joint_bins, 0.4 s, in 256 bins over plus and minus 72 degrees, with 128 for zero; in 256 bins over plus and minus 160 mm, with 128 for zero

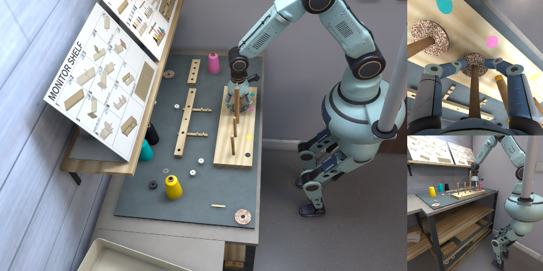R joints -5 25 108 0 39 -84, 456 46 929, 0 1 -100, 0 100 1, 40, tips 0 -27 146, 24 15 147, -25 14 147. Torso joints 283. Base. Camera 463 1076 2053, 9 -61 -79, -100 -6 -8

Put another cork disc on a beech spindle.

128 126 128 128 130 128 125 128 100 134 157 144 136 99 145 137 128 128 128 128
